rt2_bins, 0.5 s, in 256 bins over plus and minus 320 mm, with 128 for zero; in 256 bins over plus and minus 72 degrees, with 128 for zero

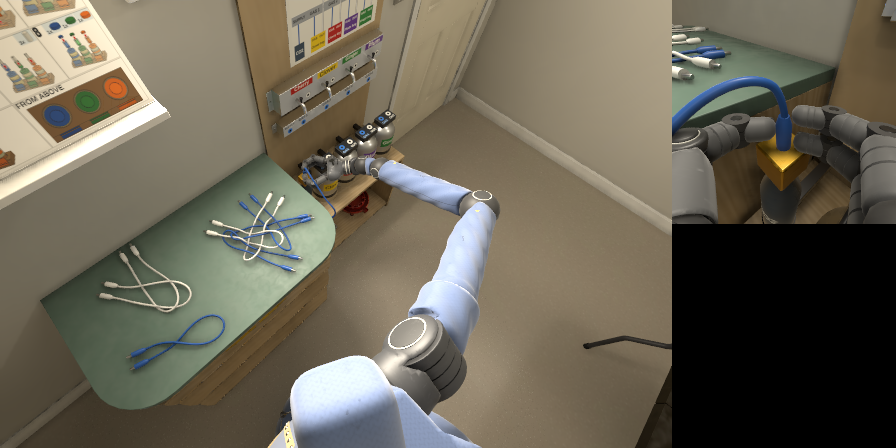R 850 -570 790, 66 72 -24, 73 -68 -1, 15, tips 0 -19 158, 15 17 160, -15 21 162. Base. Camera 155 -29 1950, 32 -36 -88, -69 -72 5

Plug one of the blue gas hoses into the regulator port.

0 128 128 128 128 128 127 236 128 127 128 128 128 128 128 126 128 128 128 128
